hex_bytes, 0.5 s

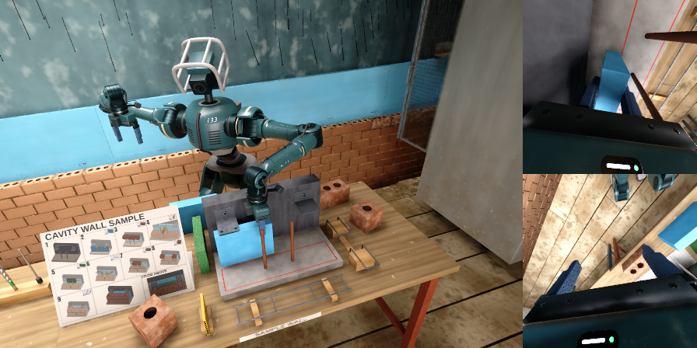R -619 456 1144, 0 100 -1, 92 -1 -38, 110. L -51 662 751, 0 100 0, 27 0 -96, 36. Base. Camera 1555, -4 51 86, 100 7 0

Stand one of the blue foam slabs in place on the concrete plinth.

8008008008008008000008037FC8008027FE7F8703800800800
